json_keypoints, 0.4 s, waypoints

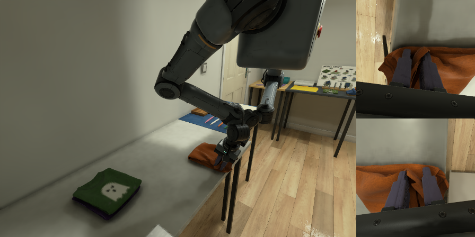R 148 -109 870, 32 6 -95, -95 -1 -32, 25. L 145 34 870, 32 -4 -95, 95 2 32, 19. Base. Camera -101 665 1393, 56 -73 -40, -80 -60 -3
{"right": {"points": [110.1, -115.6, 983.3, 169.5, -108.5, 876.8, 126.6, -108.8, 862.5]}, "left": {"points": [106.5, 38.8, 983.9, 163.5, 34.3, 876.7, 126.6, 33.3, 864.1]}, "base": [0.0, 0.0, 0.000]}

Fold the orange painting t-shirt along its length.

{"right": {"points": [118.8, -114.7, 988.4, 167.5, -107.8, 875.0, 108.7, -108.6, 865.3]}, "left": {"points": [115.1, 38.1, 988.1, 163.9, 33.3, 874.6, 104.8, 32.0, 865.0]}}
